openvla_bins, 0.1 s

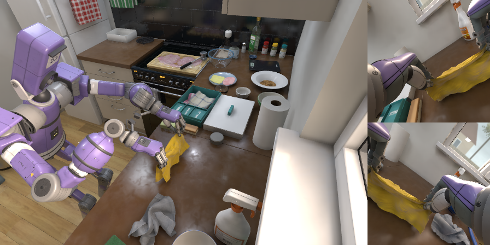R -81 153 811, 38 77 52, 86 -9 -50, 0, tips 15 37 125, 22 50 126, 1 51 125, -13 47 122. L -22 47 930, 37 78 51, -86 7 51, 0, tips 13 -39 124, 22 -50 126, 2 -50 125, -12 -47 121. Base. Camera 754, -5 -75 -66

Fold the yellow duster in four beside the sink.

123 131 133 127 130 125 0 128 128 128 128 128 128 128 128 128 128 128 128 123 130 132 126 132 125 0 128 128 128 128 128 128 128 128 128 128 128 128 128 128 128
